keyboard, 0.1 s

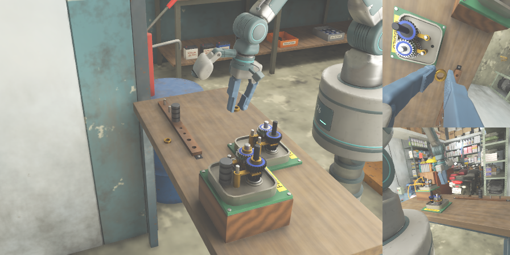R 129 590 1121, -16 99 -6, -92 -17 -35, 24. Base. Camera 1567, 0 51 86, 100 0 0

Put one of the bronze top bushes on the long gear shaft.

> d26 s2 x10
